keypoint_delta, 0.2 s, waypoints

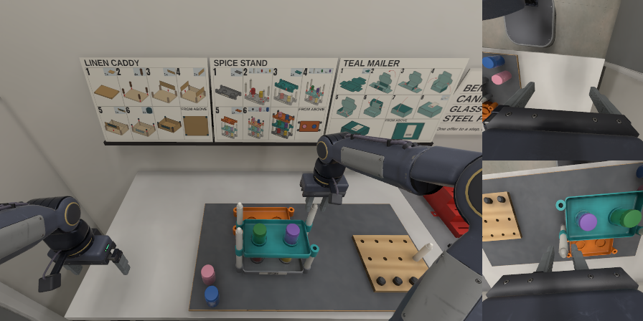R 220 541 410, 0 100 1, -100 0 0, 33. L -347 569 242, 0 100 0, -100 0 0, 110. Base. Head 0 41. Camera 787, 0 66 75, 100 0 0

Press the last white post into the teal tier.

R519462497503501500494501500 L500500500 B500500500 E499500
